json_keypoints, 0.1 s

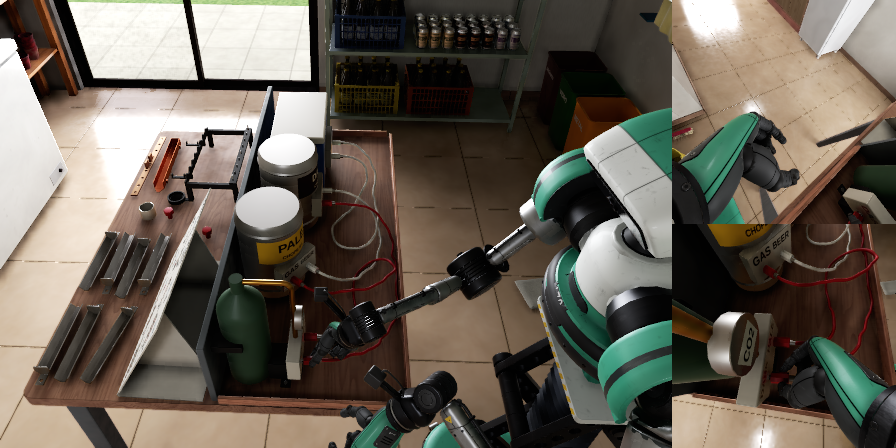R 551 -33 91, 60 30 -74, -16 -86 -48, 2, tips 9 37 123, 15 63 126, 6 45 62, -10 43 56, -22 42 51. L 484 162 164, 54 -51 -68, -33 -86 38, 28, tips 15 -17 125, 15 -76 126, 7 -44 74, -10 -40 66, -21 -39 60. Base. Camera 477 601 1080, 3 -73 -68, -100 -4 0
{"right": {"points": [478.6, -69.5, 179.6, 552.6, -23.9, 96.2, 549.2, -42.7, 85.8], "thumb": [8.7, 37.3, 122.5], "index": [15.0, 63.2, 125.9], "middle": [6.4, 44.8, 62.5], "ring": [-10.4, 42.5, 56.0], "little": [-21.9, 41.5, 51.0]}, "left": {"points": [420.1, 222.5, 245.7, 476.4, 141.2, 173.6, 492.4, 182.6, 155.3], "thumb": [15.0, -16.9, 124.9], "index": [15.1, -76.1, 125.5], "middle": [6.6, -43.7, 73.9], "ring": [-9.7, -40.4, 65.8], "little": [-21.0, -38.9, 59.5]}, "base": [0.0, 0.0, 0.000]}

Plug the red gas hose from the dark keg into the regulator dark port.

{"right": {"points": [487.9, -65.5, 178.2, 562.7, -19.6, 95.7, 559.8, -36.8, 86.0], "thumb": [17.8, 64.3, 110.4], "index": [21.8, 29.4, 110.5], "middle": [6.4, 44.8, 63.0], "ring": [-10.1, 42.2, 56.0], "little": [-21.4, 41.3, 51.2]}, "left": {"points": [423.0, 223.5, 244.2, 479.1, 142.3, 172.0, 494.9, 183.4, 153.7], "thumb": [14.9, -17.2, 124.9], "index": [15.1, -76.0, 125.5], "middle": [6.7, -43.7, 74.0], "little": [-20.7, -38.8, 59.5]}, "base": [-0.1, 0.0, 0.000]}
